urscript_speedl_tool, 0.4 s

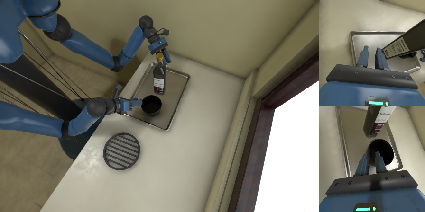R -114 739 380, 64 63 44, 76 -47 -45, 23. L 38 711 611, 49 62 -62, -68 -17 -71, 23. Camera 828, 0 90 43, 100 0 0

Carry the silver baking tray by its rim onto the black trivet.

speedl(in_tool([-0.034, 0.019, -0.026, 0.07, -0.06, -0.70]), a=5) # right
rq_move(194) # right
speedl(in_tool([0.000, 0.000, 0.000, 0.00, 0.00, 0.00]), a=5) # left
rq_move(193) # left
